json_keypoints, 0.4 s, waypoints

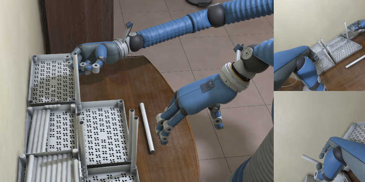R 974 -238 882, 41 91 3, 91 -41 -11, 11, tips 30 49 176, 31 103 179, 11 70 119, -18 65 106. L 646 219 993, 0 0 -100, -100 0 0, 154, tips 27 17 196, 37 -167 198, 7 -168 200, -22 -169 194. Camera 988 1123 1978, -13 -73 -67, -99 15 4
{"right": {"points": [924.5, -347.4, 878.6, 959.8, -231.8, 883.7, 988.0, -244.5, 880.4], "thumb": [29.9, 49.1, 175.8], "index": [31.3, 102.5, 178.8], "middle": [10.5, 69.6, 119.2], "ring": [-18.5, 64.7, 106.4]}, "left": {"points": [646.5, 218.4, 1113.1, 559.6, 218.7, 993.2, 733.2, 218.6, 993.0], "thumb": [26.6, 17.3, 196.4], "index": [37.1, -167.1, 198.5], "middle": [7.1, -167.7, 199.6], "ring": [-22.0, -168.6, 193.7]}}

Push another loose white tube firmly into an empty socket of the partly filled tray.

{"right": {"points": [927.3, -341.7, 863.6, 964.5, -226.7, 868.4, 992.2, -239.6, 864.8], "index": [30.8, 102.0, 178.7], "middle": [10.5, 69.7, 119.4], "ring": [-18.5, 64.1, 106.7]}, "left": {"points": [646.3, 219.0, 1112.8, 559.4, 219.2, 992.8, 733.0, 219.0, 992.7]}}
